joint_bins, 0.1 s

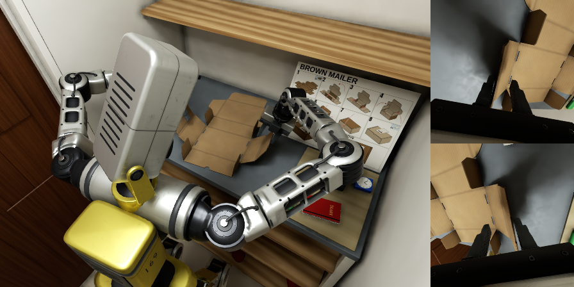R joints 108 43 -112 85 -60 71 34, 508 -183 113, 0 33 -94, 0 -94 -33, 45. L joints 106 42 -114 85 -60 67 34, 508 173 93, 0 -34 -94, 0 -94 34, 30. Torso joints 378. Base. Camera -193 -334 838, 60 32 -73, 41 -91 -5

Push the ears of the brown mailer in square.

134 129 128 127 130 135 137 162 134 133 130 128 131 136 129 70 128 128 128 128
